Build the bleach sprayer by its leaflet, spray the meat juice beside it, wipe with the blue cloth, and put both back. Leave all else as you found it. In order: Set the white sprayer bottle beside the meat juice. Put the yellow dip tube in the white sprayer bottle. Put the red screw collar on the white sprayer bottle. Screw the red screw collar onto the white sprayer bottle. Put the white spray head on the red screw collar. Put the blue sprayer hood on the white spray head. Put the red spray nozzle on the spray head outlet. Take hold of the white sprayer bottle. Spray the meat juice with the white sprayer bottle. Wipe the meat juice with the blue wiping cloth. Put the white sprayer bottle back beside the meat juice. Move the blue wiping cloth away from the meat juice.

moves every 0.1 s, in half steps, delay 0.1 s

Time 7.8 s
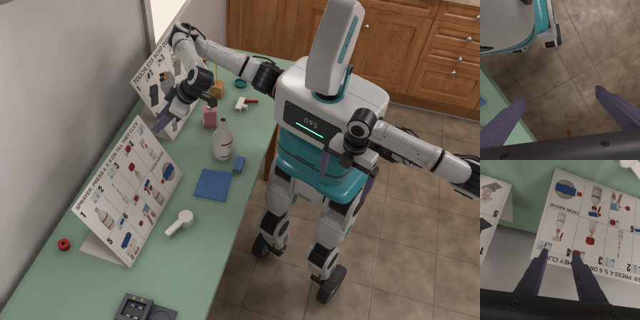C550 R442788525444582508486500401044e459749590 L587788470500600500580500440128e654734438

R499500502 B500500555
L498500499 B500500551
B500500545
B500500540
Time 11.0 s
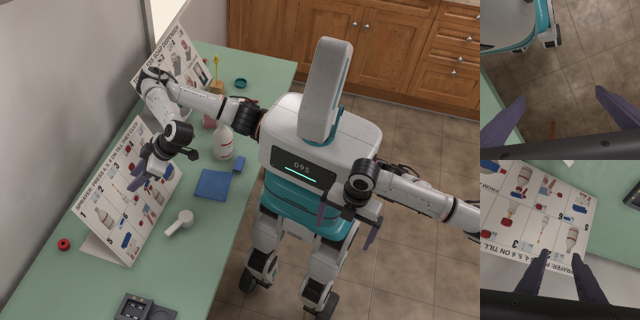C550 R429788473443582503494500400044e442749539 L578788427500600500585500447128e647734401

B507500431
B507500428
B508499425
B508499422
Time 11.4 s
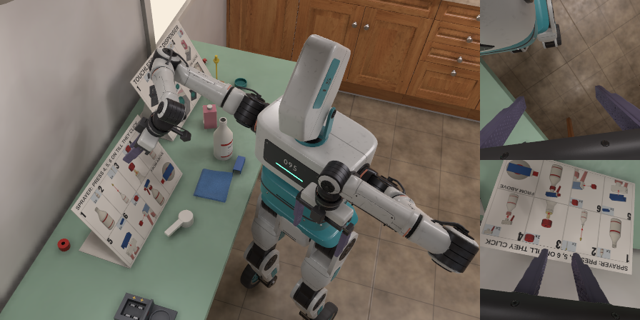C550 R424788501445582515473500404044e450749563 L560788425500600500572500430128e622734385

R499502502500502500500 B508499420
B509500419
B509500418
B509499417
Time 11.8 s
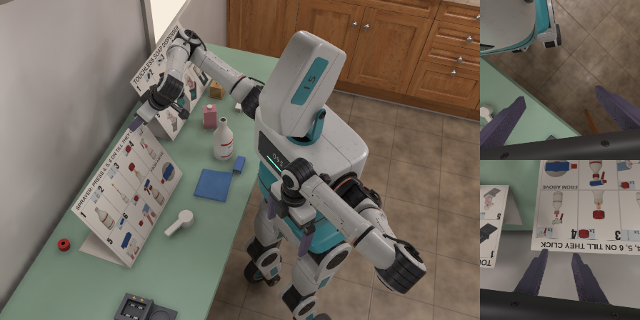C550 R426788535451582528450500413044e466750588 L539788428500600500552500415128e589734374

L499500502 B509499416
B508499417
B508499418
B508499419
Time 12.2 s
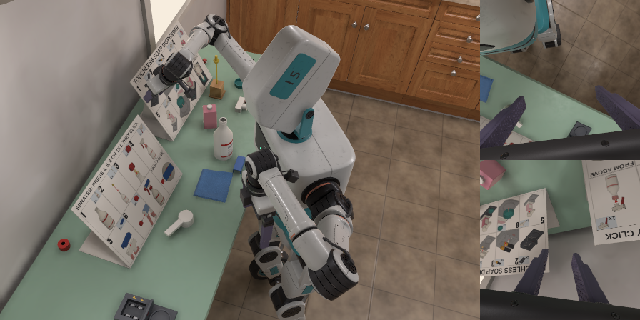C550 R436788568459582540429500429044e489750609 L518788436500600500529500404128e553734371

B508500421
B508500424
B508500427
B508499431
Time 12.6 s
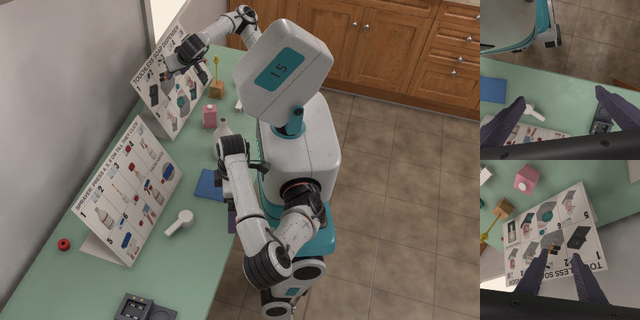C550 R453788596470582549414500448044e514750624 L501788448500600500505500400128e519734376

B507499435
B506500439
L501500498 B506500443
R498498499 B505500449
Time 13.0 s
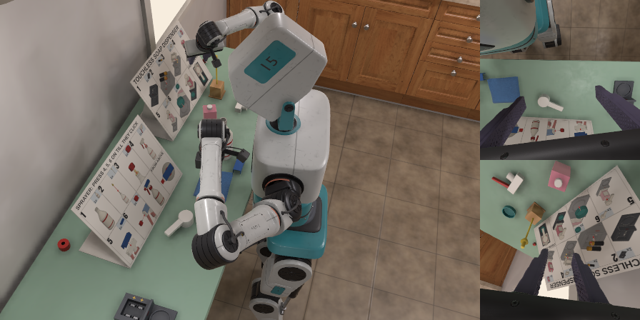C550 R472788616481582554406500467044e538750630 L489788462500600500485500401128e492734387

B505500454
B504500460
B504500466
B503500472
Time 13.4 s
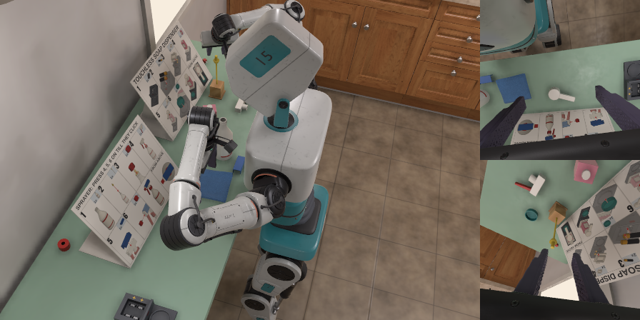C550 R488788627489582556402500481044e555749632 L483788472500600500470500404128e475734398

R498500499 B502500478
L501500498 B501500485
B501500492
hold
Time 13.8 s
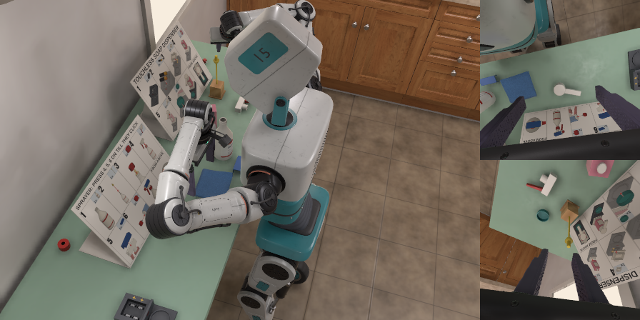C550 R496788632493582557401500488044e563749632 L481788477500600500464500407128e468734404

R498500499
hold
R500500500500498500500
hold
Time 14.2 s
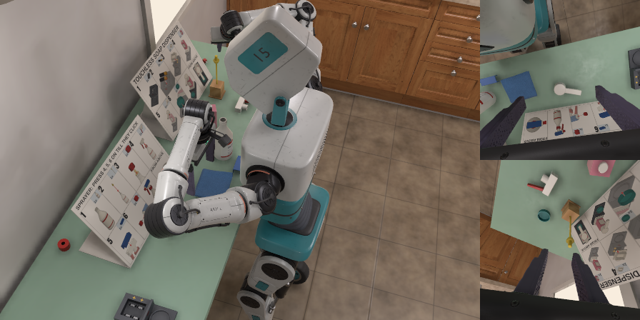C550 R497788632493582557401500488044e564749632 L480788477500600500463500407128e467734404

hold
hold
R493510510498492503500 L503514520503490492488
R484524523494484505500 L510530541506478485500
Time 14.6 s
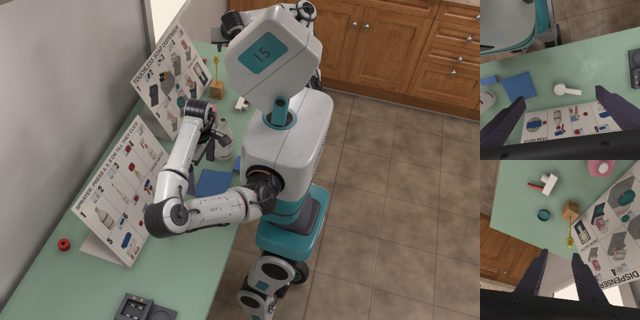C550 R496788632492582556401500486044e564749632 L480789478501600501464501407128e467734404

R476538537491476509500 L514544564509466477500
R472546544491470509500 L515554579512460469500e471514531
R473548545495472504500 L516560588514456466500e469520530
R479544544500478497500 L516562592516454467500e468528528
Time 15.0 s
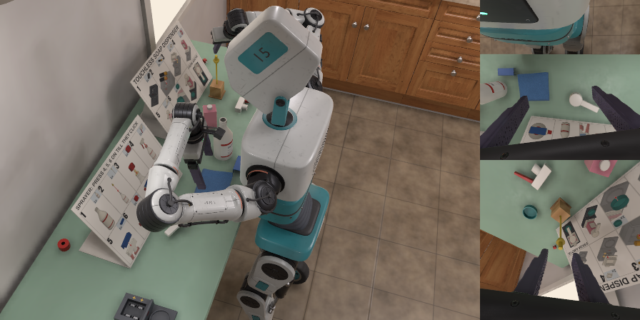C550 R491796640478585548405493468044e573758634 L484799493519598509491511401116e462736411

R486536534503484492500 L514562591516452467500e468534528
R493526524507492490500 L514560591516452467500e469538527
R498514513 L513558592516454467500e470540528
L510558593516454467500e472540532
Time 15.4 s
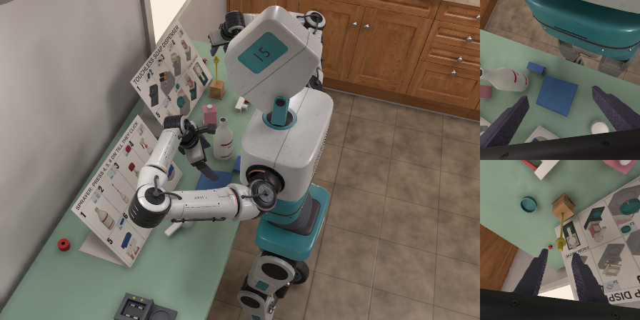C550 R489804647478585548409500459044e575761634 L487813512536589529530518406116e454743418

R500500500500500500500 L507558593516454467500
L507558593516454467500
L506558592515454469500
L504558591515454469500
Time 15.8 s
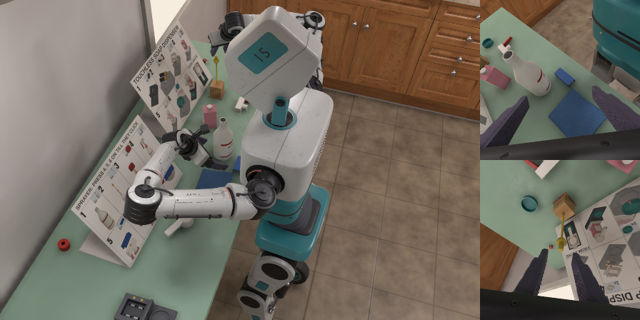C550 R489804647478585549409500459044e574762634 L489826533543574551564514425116e448752426

L502556587515454469500
L501552582514458473500
L500540566512468479500
L499526546509476484500
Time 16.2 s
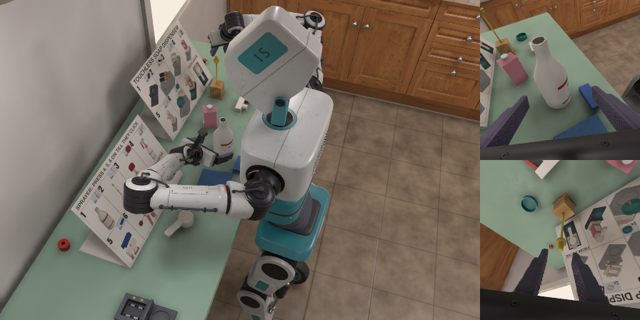C550 R488804647478585549409500459044e574762634 L490838551539559570586504449116e444761439

L497514522
L498504506501496498500
hold
hold
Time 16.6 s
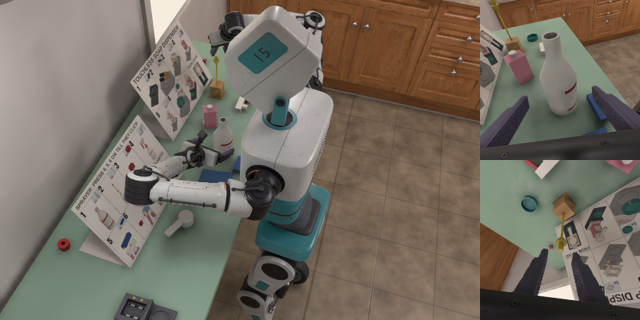C550 R488804647478585549409500459044e574762634 L490840556536555575590500457116e443762446

L507510515
L514522529
L518530540
L520534544
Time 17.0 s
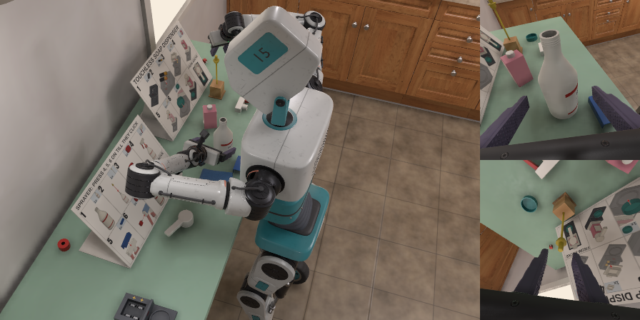C550 R489804647478585549409500459044e574762634 L492844560536555575590500456116e443762452

L522534545
L519530543
L516526536
L513520526500500500460
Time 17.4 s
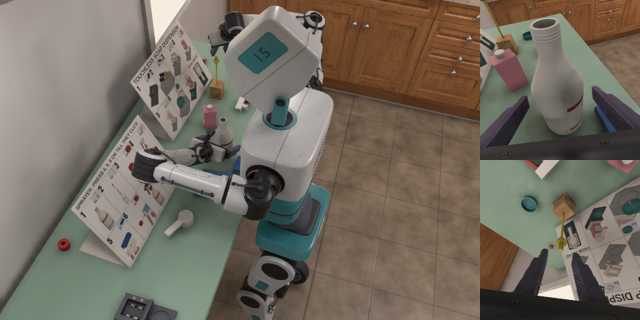C550 R489804647478585549409500459044e574762634 L497851569536555575590500456116e446764466

L507510515500498500460
L501502506500498500460
hold
L498500499500500500460
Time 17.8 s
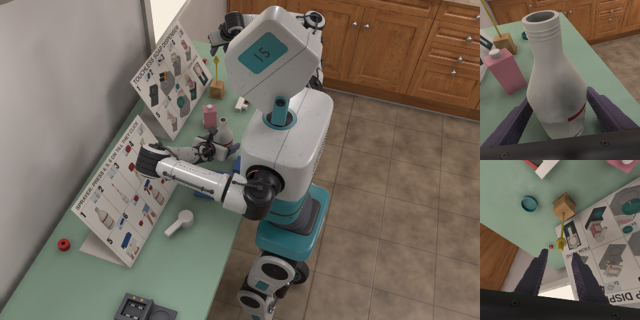C550 R489804647478585549409500459044e574762634 L498853572536555575590500457084e447765472

L500500500500500500460
L500500500500500500460
L500500500500500500460
hold
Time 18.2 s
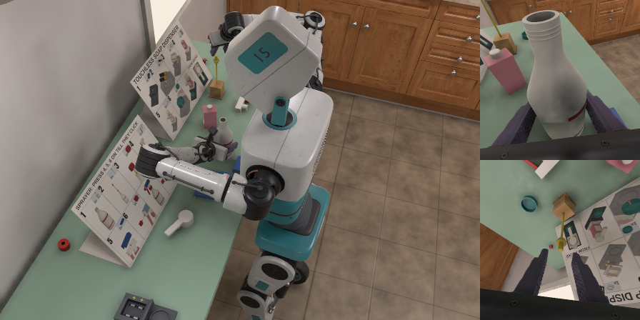C550 R489804647478585549409500459044e574762634 L498853572536555575590500457073e447765472

L500500500500500500490
L500498500500500500490
L500484500500500500490
L500470500
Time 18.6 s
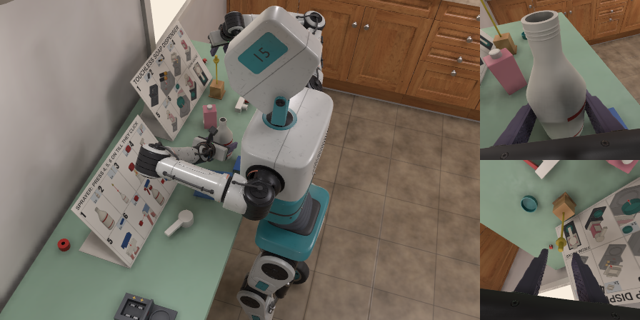C550 R488804647478585549409500459044e574762634 L498853572536556575590500457073e447765472

L499462502
L500466500
L500478500
hold
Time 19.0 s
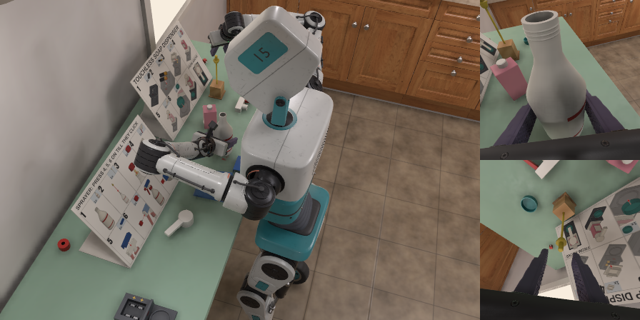C550 R489804647478585549409500459044e574762634 L498846572536556575590500457073e448760471

hold
hold
R495514507 L477498498502494501500
R492528514 L451496497500486500500
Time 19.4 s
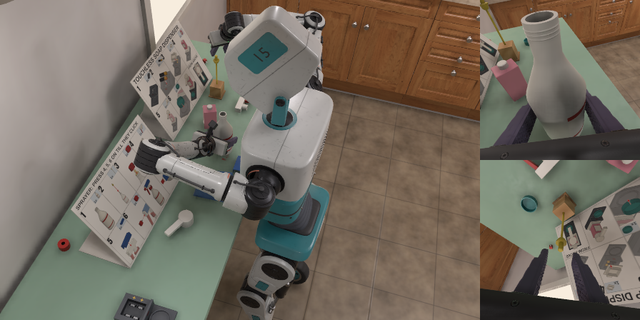C550 R488804647478585549409500459044e574762634 L497845572536555575590500457073e448759471

R488540521 L427496495500476500500
R487542522 L410498495500470500500
R491538520 L409500494500472500500
R494528515500500500460 L416502494500474500500
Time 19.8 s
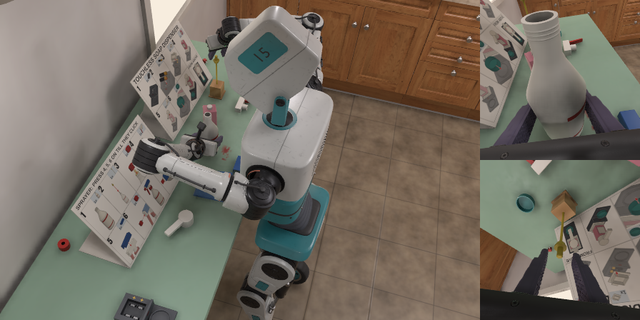C550 R486813652478585549409500459044e574763635 L481845571521555581597500475073e448755468

R497514508500500500460 L441514497500480500500
R498504503500500500460 L466526500499488502500
R500500500500500500460 L487534498
R501500498500500500479 L494530498
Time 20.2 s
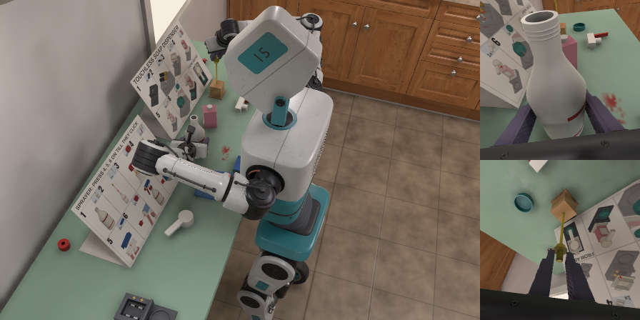C550 R485816654479585549409500459012e573764635 L469849571511556582599500487073e447756467

L500518497
hold
hold
R500500500
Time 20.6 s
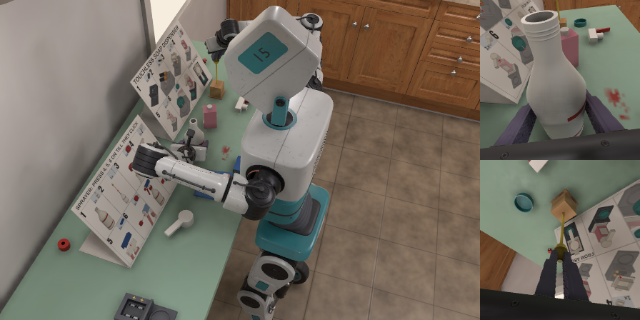C550 R485816654478585549409500459011e573764635 L469853571511556582599500487073e447759467

hold
R500496500
R500476500 L502500501500500500500
R500452500
R500432500
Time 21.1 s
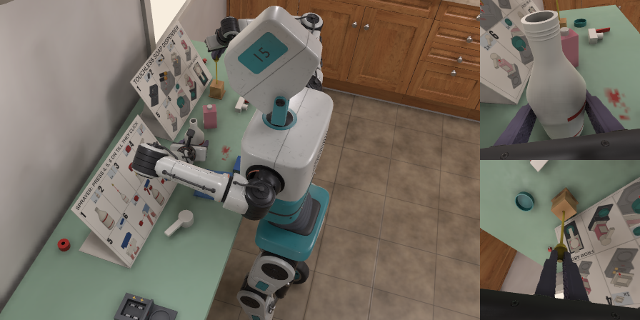C550 R485812654478585549409500459011e573764635 L469853571511555582599500487073e447759467

R500426500
R500434500
R500448500e495476497
R500472500
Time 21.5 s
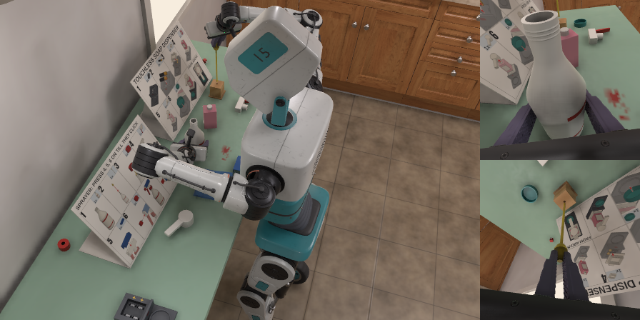C550 R485797653478585548409500459011e571760634 L469853571511555582599500487073e447759467

hold
hold
hold
hold
R497492480 L500502500500500500533
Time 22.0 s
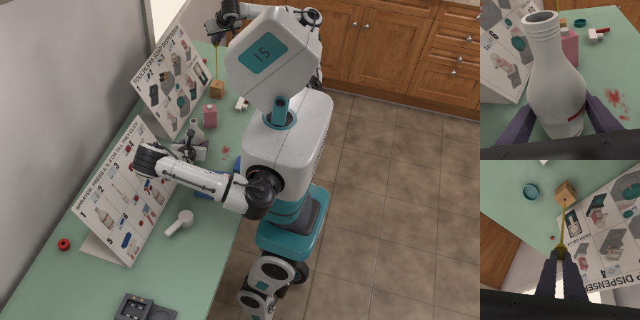C550 R485795653479585549409500459011e571758634 L469853571511555582599500487073e447759467

R491482457
R486474434500498500500
R483470420
R482466411
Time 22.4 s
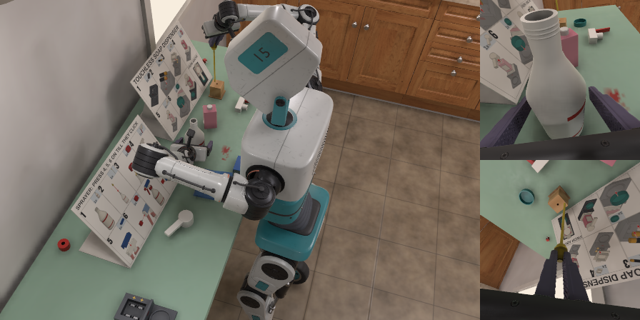C550 R483791643478585549409500459011e567755634 L469853571511556582599500487106e447759467

R482466408 L498496496
R481466406498498499500e451452480 L498486479
R481466406497496500500e452446474 L495472459500500500460
R483466407e459434464 L491454437
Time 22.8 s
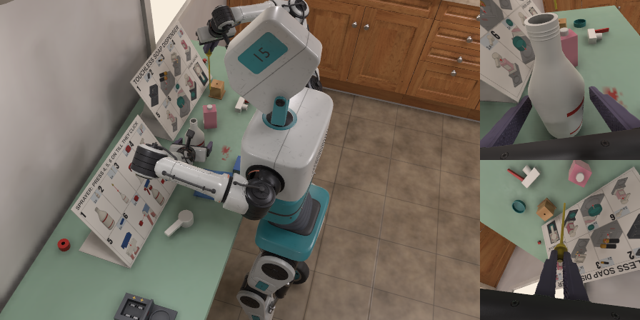C550 R479783622478585548409500458011e556745630 L469851568511556582599500487106e447758466

R483466407e463422452 L486440426502500501500
R483464407e462426446 L478424431503500502500
R480464407e465428438 L470414442505500503500
R482466408498498499500e466438437 L466408451504500505500
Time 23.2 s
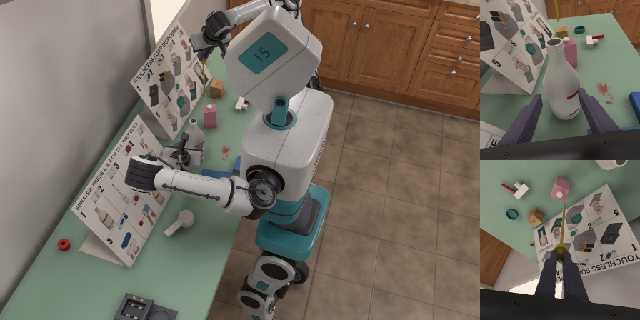C550 R475775602477585548410500457011e547729620 L464836553509554584599501488066e446748447

R482464408e461452441 L464406455504500505500
R482464408499498502500e458460441 L462406456504500505500
R480466407e459464437 L461408455507500505500
R482468411e463468435 L461412448507500505500
